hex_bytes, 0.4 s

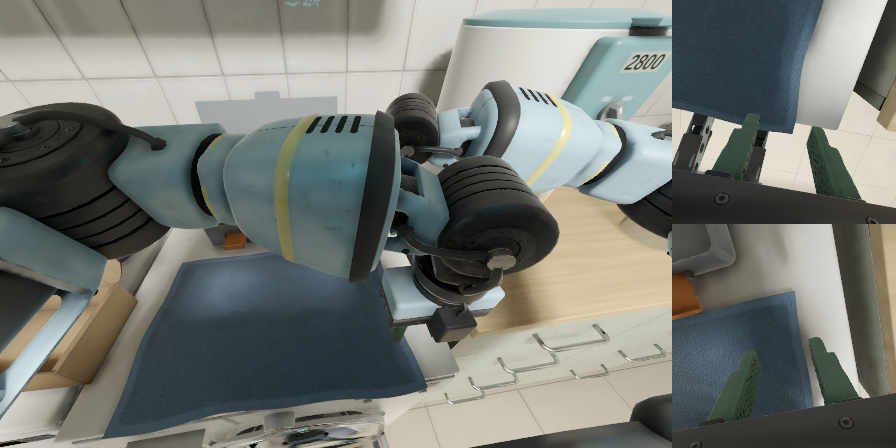R 87 314 322, -2 99 15, 99 1 11, 45. L 110 320 129, 0 100 0, 99 0 12, 44. Base. Head -7 43. Camera 424, 0 68 73, 100 0 0

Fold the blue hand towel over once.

8058068D47FE80180E9798048078DA800800800992800800800800800
